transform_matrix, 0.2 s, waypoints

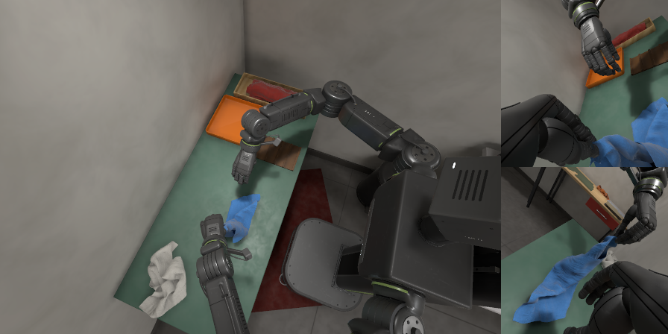R 509 -74 977, -1 0 -100, 2 100 0, 38, tips 13 14 105, 17 64 106, 3 65 105, -10 64 102, -23 66 92. L 522 127 1009, 7 -11 -99, -56 82 -13, 0, tips 13 -33 106, 17 -43 106, 7 -41 106, -11 -38 102, -23 -40 92. Base. Camera 383 213 1783, 15 -36 -92, -93 -36 -1
right matrix: -1.000 0.017 -0.008 0.509 0.017 1.000 0.004 -0.074 0.008 0.003 -1.000 0.977; gripper: 0.038; thumb: 0.013 0.014 0.105; index: 0.017 0.064 0.106; middle: 0.003 0.065 0.105; ring: -0.010 0.064 0.102; little: -0.023 0.066 0.092
left matrix: -0.825 -0.560 0.073 0.522 -0.565 0.818 -0.110 0.127 0.002 -0.132 -0.991 1.009; gripper: 0.000; thumb: 0.013 -0.033 0.106; index: 0.017 -0.043 0.106; middle: 0.007 -0.041 0.106; ring: -0.011 -0.038 0.102; little: -0.023 -0.040 0.092
base: 0.000 0.000 0.000

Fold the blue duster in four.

right matrix: -1.000 0.017 0.003 0.509 0.017 1.000 0.002 -0.074 -0.003 0.002 -1.000 0.976; thumb: 0.013 0.013 0.105; index: 0.017 0.066 0.105; middle: 0.003 0.064 0.105; ring: -0.010 0.064 0.103; little: -0.023 0.065 0.092
left matrix: -0.826 -0.558 0.074 0.522 -0.563 0.819 -0.110 0.126 0.001 -0.133 -0.991 1.009; thumb: 0.015 -0.059 0.094; index: 0.016 -0.030 0.100; middle: 0.004 -0.033 0.101
